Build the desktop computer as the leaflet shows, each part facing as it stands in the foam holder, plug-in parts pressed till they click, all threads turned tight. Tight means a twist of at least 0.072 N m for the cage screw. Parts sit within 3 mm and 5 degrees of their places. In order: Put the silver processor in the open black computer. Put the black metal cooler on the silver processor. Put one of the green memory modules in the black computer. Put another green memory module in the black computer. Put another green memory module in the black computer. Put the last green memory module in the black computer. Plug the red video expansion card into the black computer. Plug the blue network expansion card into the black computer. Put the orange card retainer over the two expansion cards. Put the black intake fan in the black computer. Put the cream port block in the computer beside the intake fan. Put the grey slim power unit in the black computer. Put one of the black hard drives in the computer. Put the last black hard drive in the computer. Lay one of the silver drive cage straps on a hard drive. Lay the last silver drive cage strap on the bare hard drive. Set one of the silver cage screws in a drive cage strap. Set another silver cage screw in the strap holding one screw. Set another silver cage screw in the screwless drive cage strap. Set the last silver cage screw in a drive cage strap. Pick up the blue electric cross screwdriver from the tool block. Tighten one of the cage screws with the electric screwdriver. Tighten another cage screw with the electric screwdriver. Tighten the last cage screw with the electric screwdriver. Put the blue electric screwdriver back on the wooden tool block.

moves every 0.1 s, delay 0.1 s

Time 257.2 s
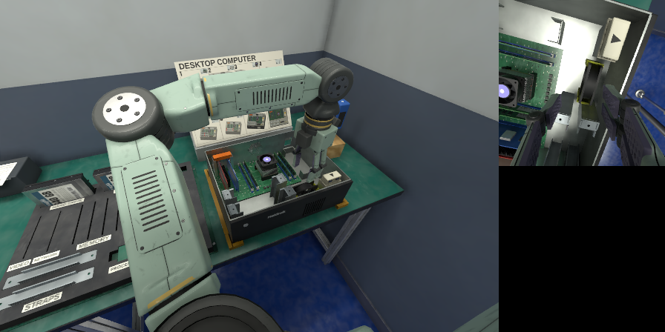C544 R534598351501600500560500420055e451544321

R442499495499482501500
R443499495499482500500e459503466
R443500495500482500500e461504464
R444501495500483501500
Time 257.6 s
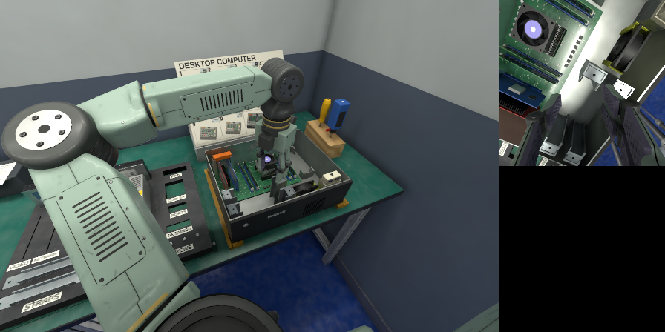C544 R509597349501600500579500439055e432543307

R444501495499483501500
R444501495499483500500
R444501495500482500500
R444502495500483501500
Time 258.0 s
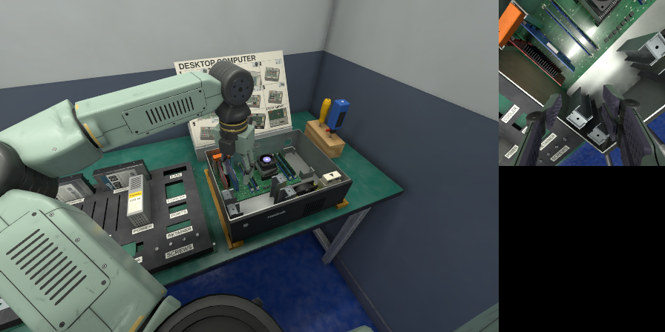C544 R485598347501600500592499461055e418545290

R443502495499483501500
R444502496499483501500
R443502495500482501500
R445503495500483500500
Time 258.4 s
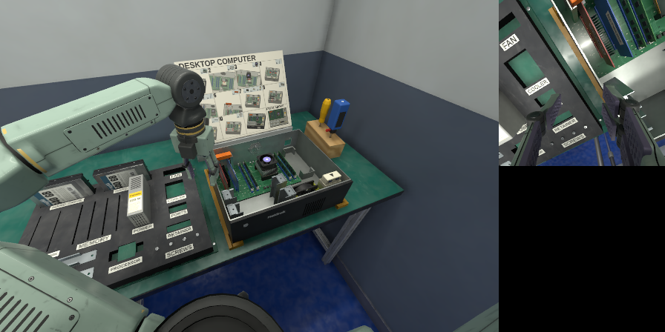C544 R461599345500600500599500485055e410547273

R444503495500483500500
R444504495500483501500
R444505495500482501500
R445506496500483501500
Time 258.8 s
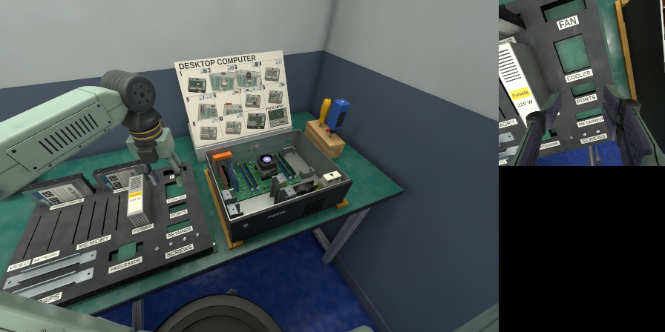C544 R437600343501600500599499511055e406549260

R448508496500484501500
R455509496500486501500
R470509497500490501500e497508493
R484508499500494500500
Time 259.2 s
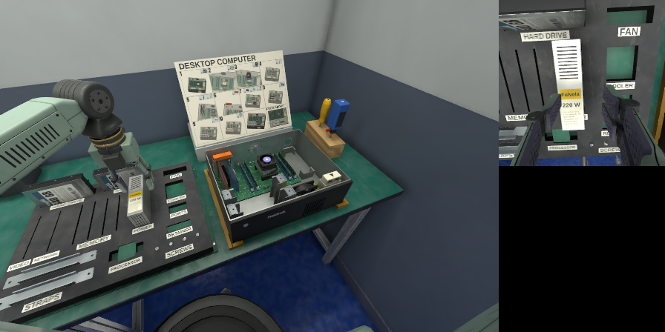C544 R417604341500600500594500533055e404551252

R493506500
R497503500
hold
R500500500
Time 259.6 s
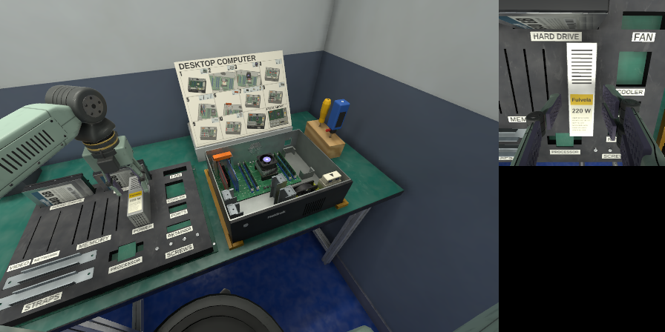C544 R414606341500600500593500536055e403553252

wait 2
R500503500
R500507500
R500512500
R500515500500500501500
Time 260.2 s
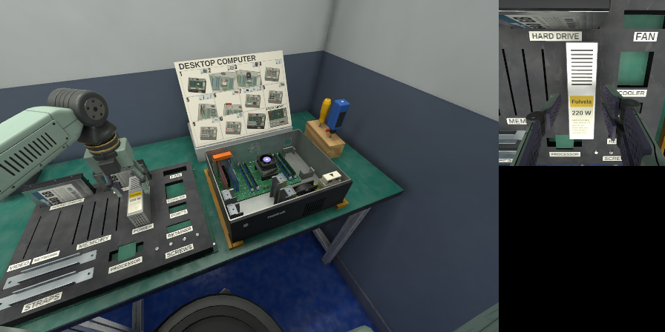C544 R414608341500600500593500536055e403554252

R500513500
R500509500
R500505500
hold
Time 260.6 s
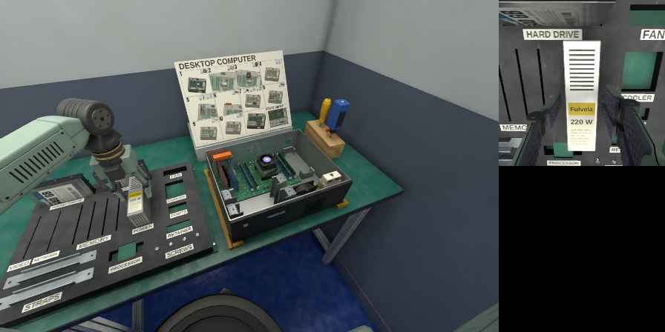C544 R414613341500600500593500536055e403556252

hold
R500500500500500500470
hold
hold
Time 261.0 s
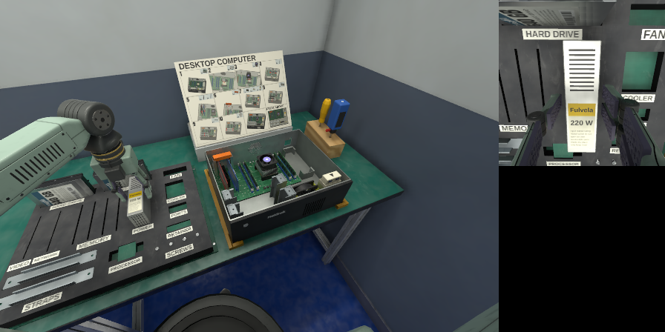C544 R414613341500600500593500536051e402556251

hold
hold
hold
hold
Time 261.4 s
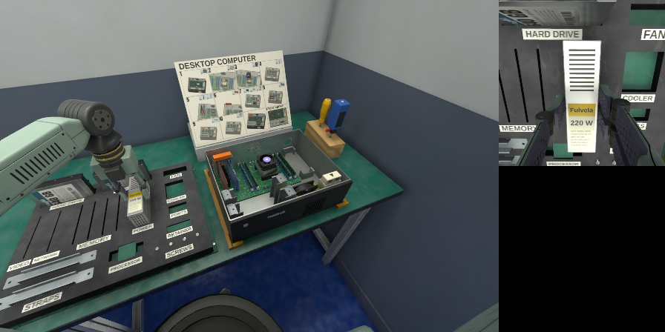C544 R414613341500600500593500536040e402556251

hold
R500493500
R500486500
R500473500
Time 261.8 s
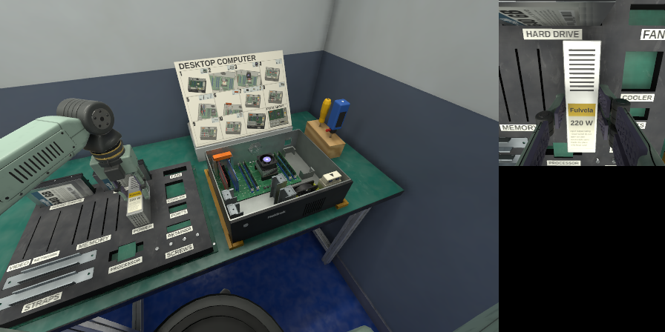C544 R414612341500600500593500536040e403556251

R502462501
R508458504
R518461507
R530467512
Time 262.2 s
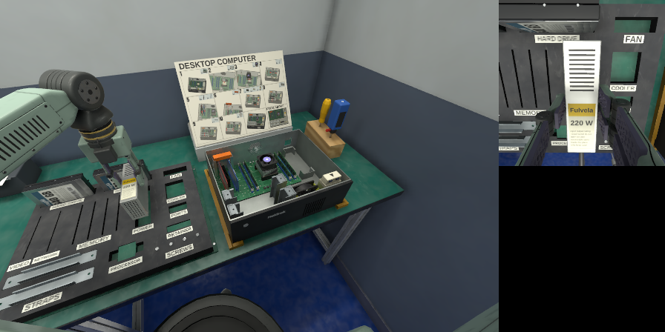C544 R416597342500600500593500536040e405549253

R541473517
R547480519
R550484520
R549487519
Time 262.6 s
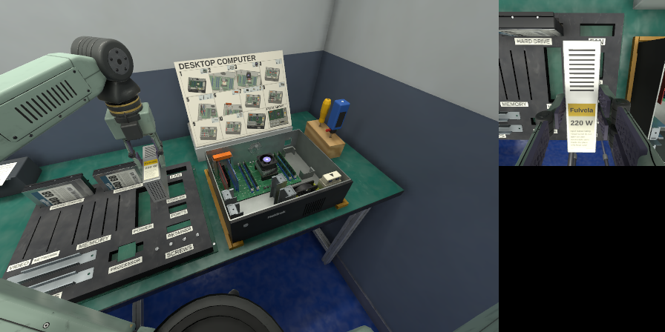C544 R433587349499600500593501536040e409542262

R550489520e511499536
R549491520e510507539
R549493520
R551493520
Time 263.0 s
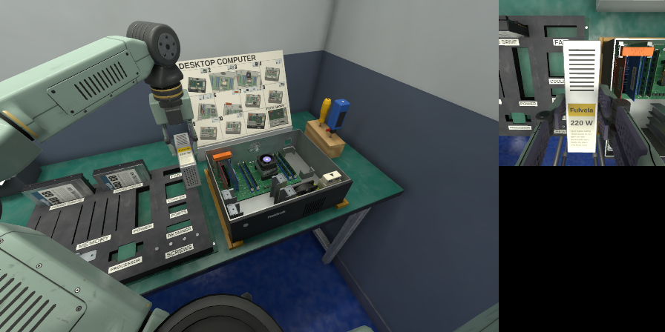C544 R455583358499600500593501536040e414540277

R551493520
R550494520e524496536
R549495520e524508540
R551496521e527508540
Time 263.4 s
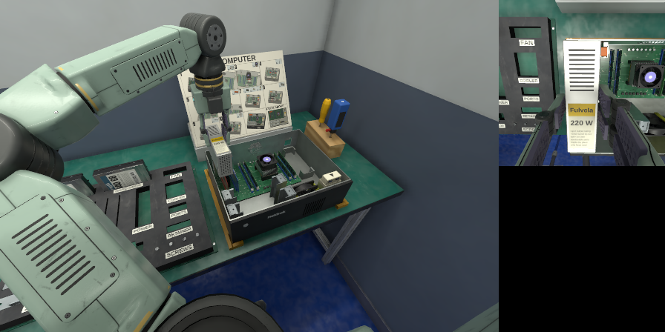C544 R476582366499600500593501536040e423538292

R551496521e532502536
R550495520
R551495520
R549496520
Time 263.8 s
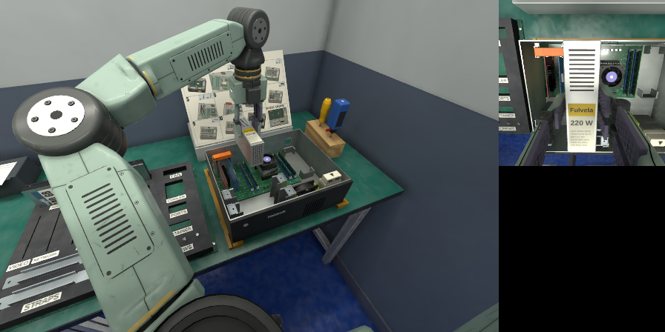C544 R498580375499600499593501536040e437539309

R551496520
R551495520
R549496520
R549500520
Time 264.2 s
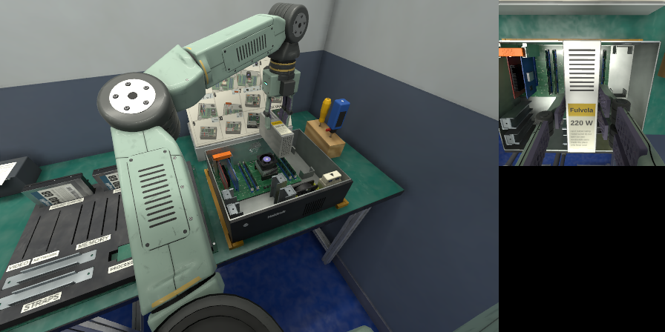C544 R520579384499600499593501536040e456539320

R548507519
R542520517
R534532514
R522539510
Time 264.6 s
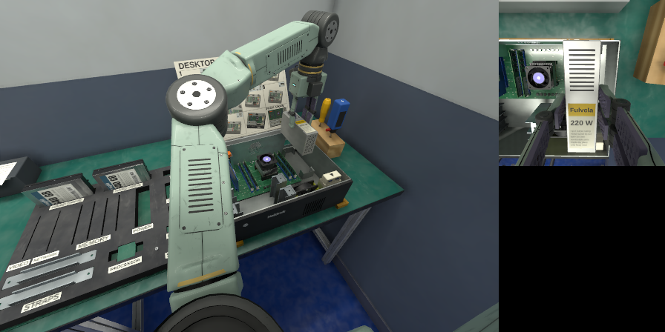C544 R539585391499600500593501536040e475542328

R511538505
R504529502
R501517501
R499506500
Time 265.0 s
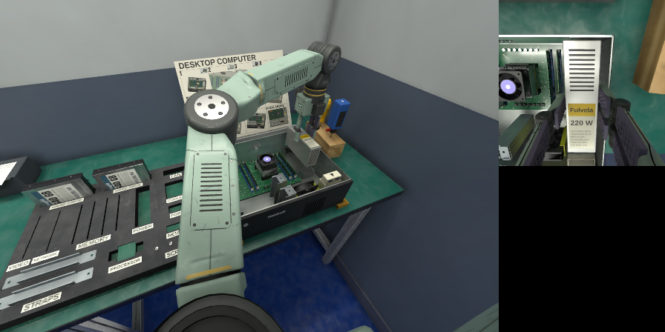C544 R544600393499600500593501536040e479550332

R499501500
R499499500
hold
hold
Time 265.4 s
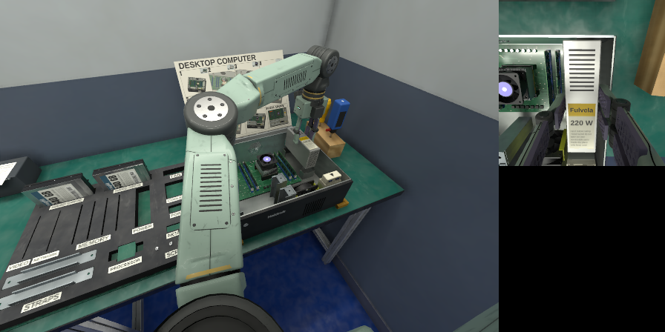C544 R544602394499600500593500536040e479551332

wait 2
R500500499
R500503499
R499508499
R499511500
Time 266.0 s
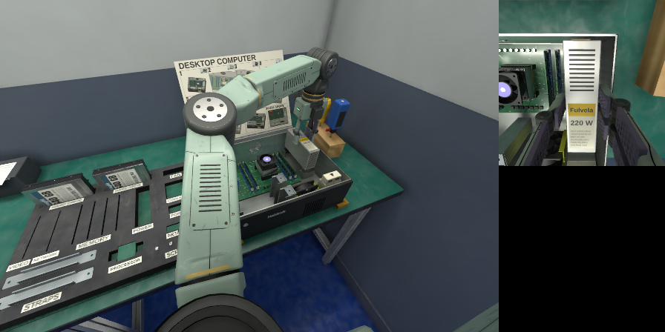C544 R544603393499600500593500536040e479551332

R500509500
R501505499
R500501499
hold
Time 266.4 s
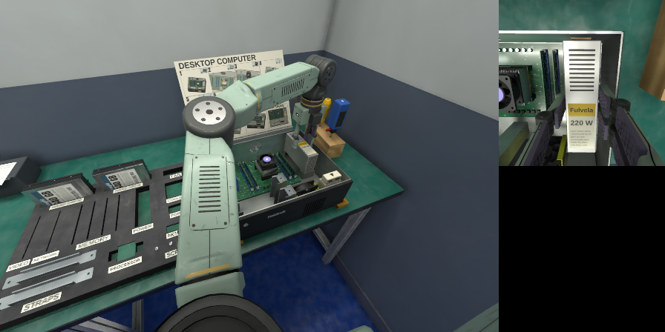C544 R544608393499600500593500536040e478553333

hold
hold
R500501500
R500504500
R500509500
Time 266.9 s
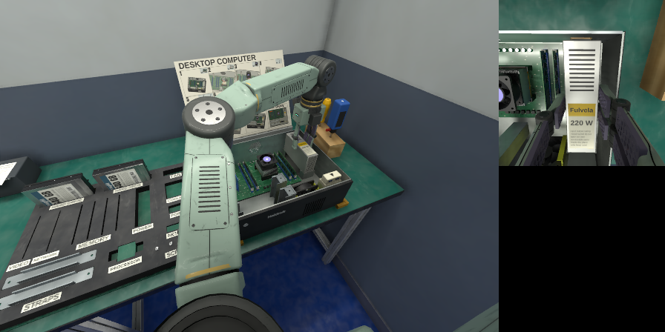C544 R544608393499600500593500536040e477553333

R500511500
R500509499
R500506499
hold
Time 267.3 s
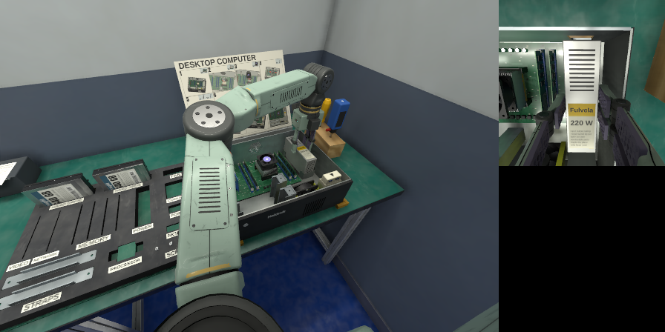C544 R544613393499600500593501536040e477556333

R500499500
hold
hold
R500499499500500500510
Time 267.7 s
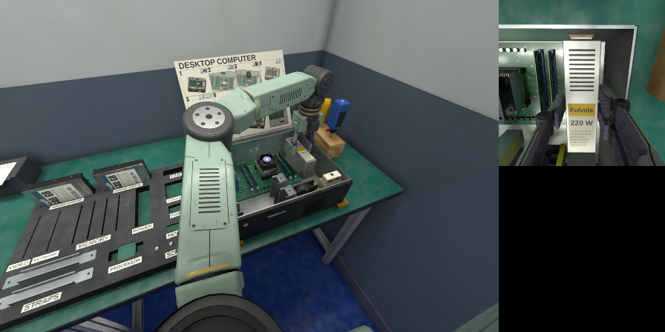C544 R544614393499600500593500536040e477556333

R500499500500500500506
R500500500
hold
hold
hold
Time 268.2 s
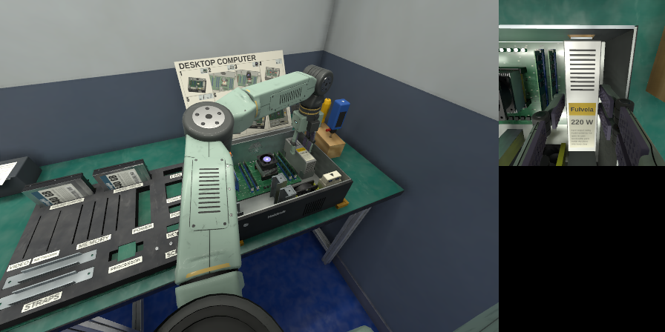C544 R544614394500600500593500536046e477556333

R501495500
R501487500
R500476500
R499470500
R494474499500502500500
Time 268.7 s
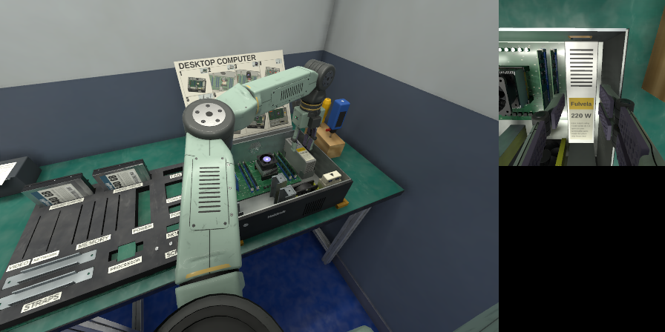C544 R544609393500600500593500536046e477554333

R486482497500504500494
R471488495500508500500
R458491492500512500500
R451493490500514500500
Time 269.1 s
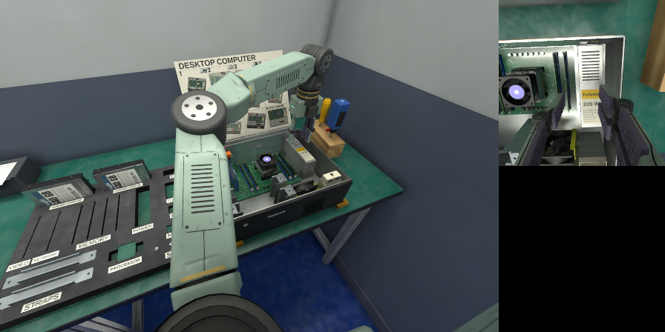C544 R538600392500600501595500530043e472549330

R447495489500516500500
R446497489499516500500
R447498490499516500500
R446498490499516500500
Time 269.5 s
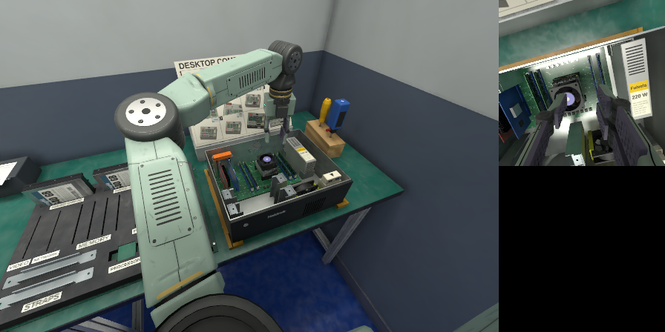C544 R516598388500600501600500508040e453548323

R445499489499516501500
R447499489499516501500
R447500490500516500500
R446500490500516500500e468509475
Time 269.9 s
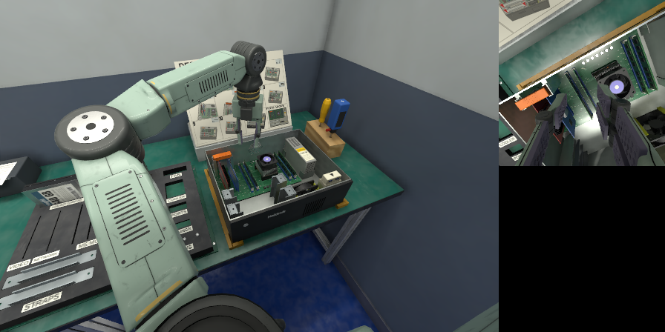C544 R493597383500600501599500484040e437549314

R445500489499516501500
R447500489499516501500
R447500490500516500500
R447501489500515500500
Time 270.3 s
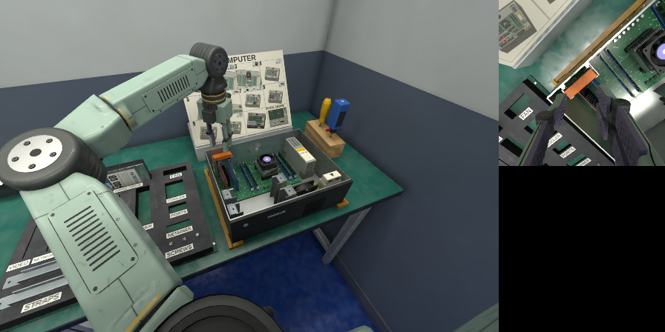C544 R470597379500600501592500461040e424552302

R447501489499515500500
R446501489499516501500
R447501490500516501500
R446501490500516501500
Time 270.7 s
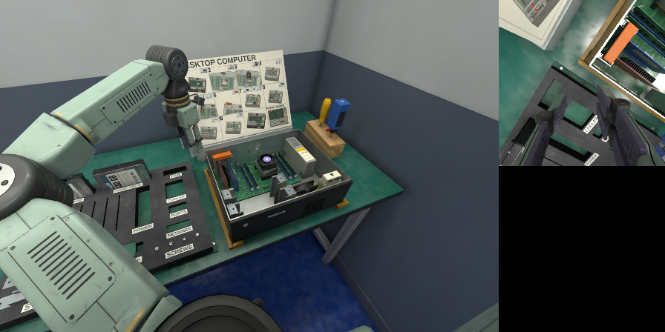C544 R447597374501600500581500441040e415555292

R446501489500516500500e489500479
R448501490500516500500e492494479
R447501490500516501500e493496482
R447502489500516501500
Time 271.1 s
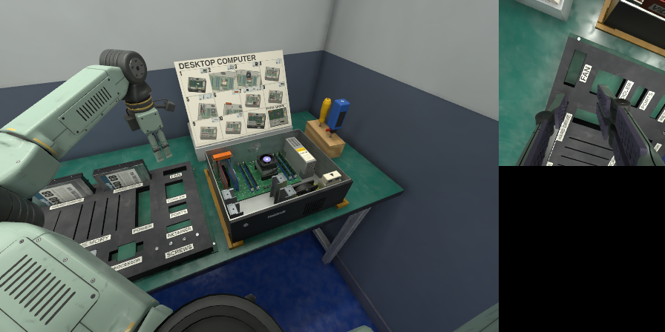C544 R424598370501600501564500423040e410555282

R448504489500515500500
R452505490500514500500
R458505492500513501500
R470505494500510501500
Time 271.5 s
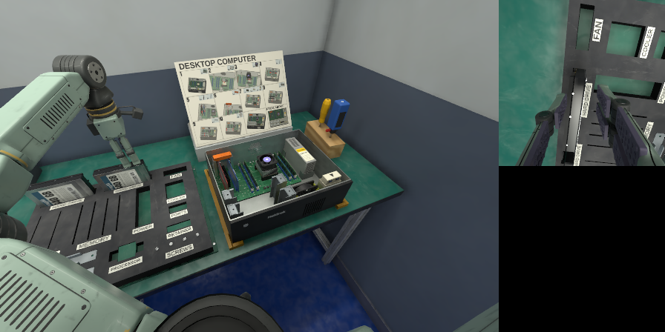C544 R402599366501600500545500411040e408557277

R484505497500505501500
R493504499500502501500
R497502500
R499500500
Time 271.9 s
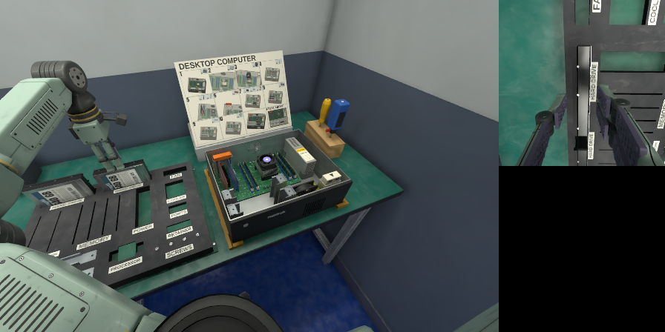C544 R393601364500600500536500407040e407559276

hold
hold
R500503500
R500507500
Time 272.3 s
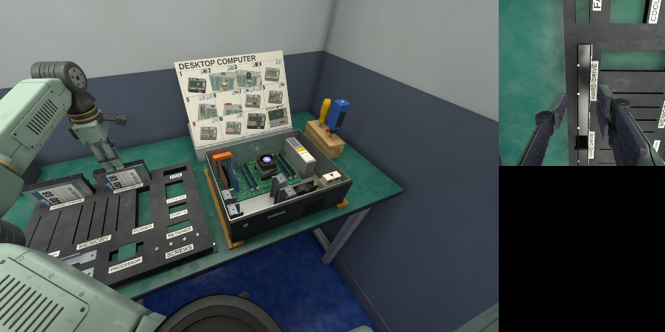C544 R393602364500600500536500407040e407559276

R500512500
R500514500
R500513500
R501509500
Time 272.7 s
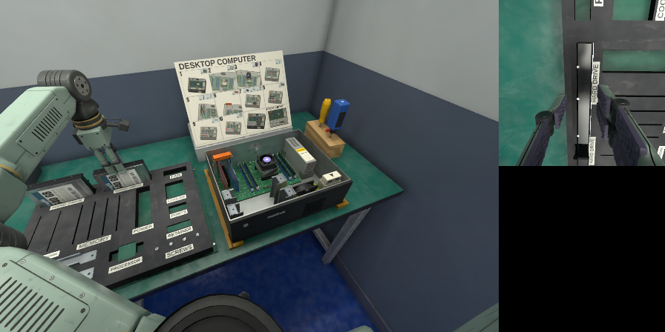C544 R393606364500600500537500407040e406561276

R501505500
hold
hold
R500500500500500500470
hold
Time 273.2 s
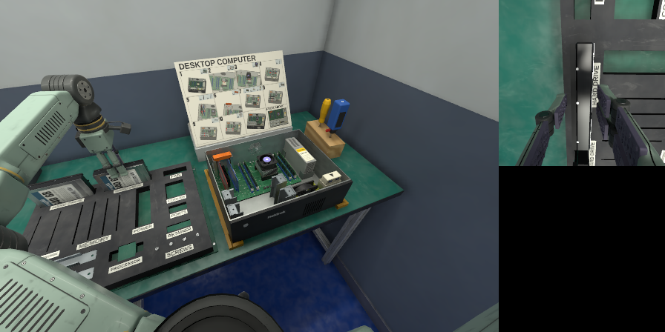C544 R393608364500600500537500407040e406562275

hold
hold
hold
hold
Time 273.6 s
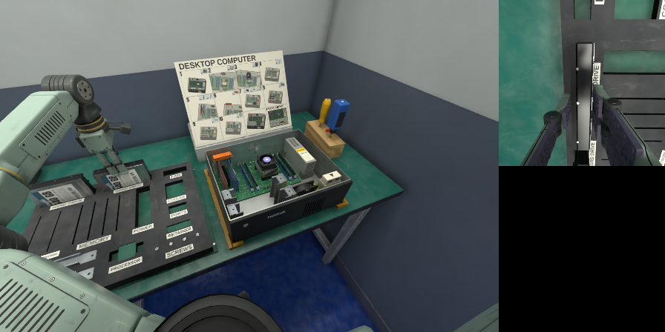C544 R393608364500600500536500407026e406562275

hold
hold
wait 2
R500493500
R500485500
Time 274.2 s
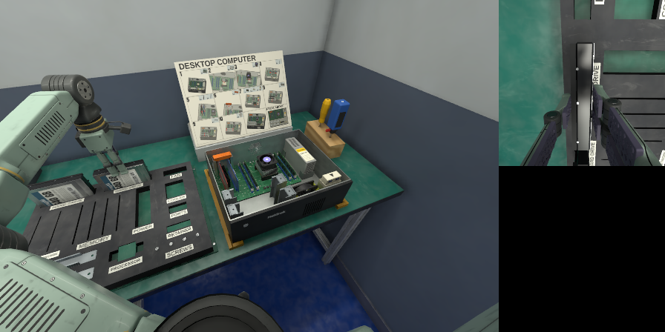C544 R393608364500600500536500407026e406562275

R500472500
R502463500
R508464499
R518469497
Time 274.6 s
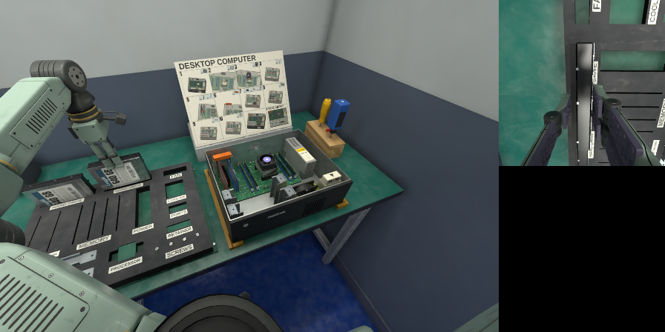C544 R393599364500600500537500407026e407557276

R532475494
R544478492
R552481490
R553485490
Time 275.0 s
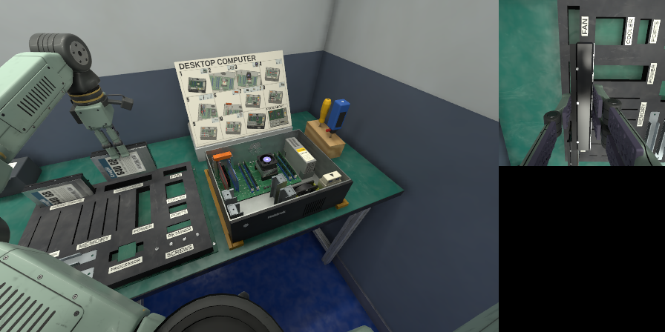C544 R406588362499600501536501407026e408551274

R554487491
R555488490
R554489490
R555489490
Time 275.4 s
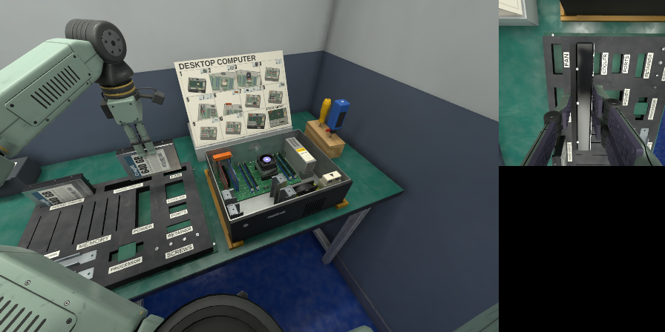C544 R429582357499600501537501407026e409547272

R557490490
R556491490
R555491491
R556492491
